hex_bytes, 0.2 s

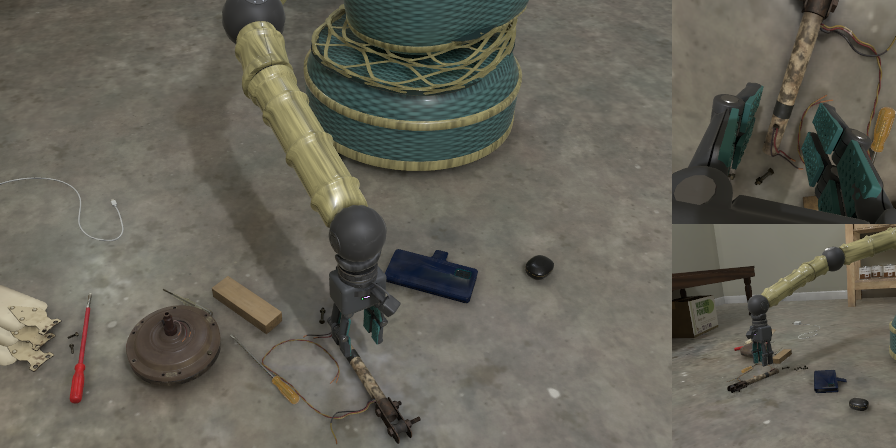R 39 917 744, 2 100 -3, -89 0 -45, 49. Camera 1002, 0 66 75, 100 0 0

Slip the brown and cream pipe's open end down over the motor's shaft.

81480A85E8008008008F3
